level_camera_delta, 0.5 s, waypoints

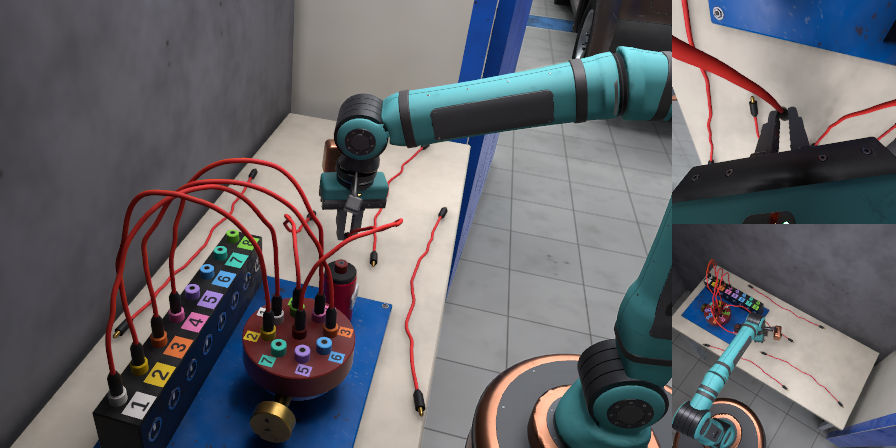R 66 620 887, -2 99 12, -99 -1 -16, 14. Base. Camera 704, 4 56 83, 100 -7 0

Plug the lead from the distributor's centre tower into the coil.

R493435409434532499486 B500500500
